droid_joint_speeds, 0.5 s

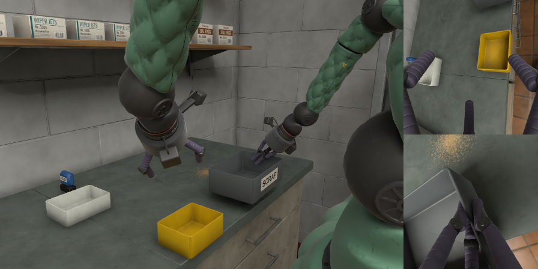R joints 40 -6 64 82 103 14 33, 510 -438 96, 66 0 -75, 1 -100 1, 9. L joints 6 -11 36 120 72 28 38, 442 77 261, 43 -65 -63, -88 -45 -14, 102. Torso joints 326. Camera 17 537 463, 59 -77 -25, -80 -60 0

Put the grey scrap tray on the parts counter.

[0.21, 0.82, -1.07, 0.01, -0.92, 0.17, 0.81, 1.00, 0.00, 0.00, 0.00, 0.00, 0.00, 0.00, 0.00, 0.00, 0.000]
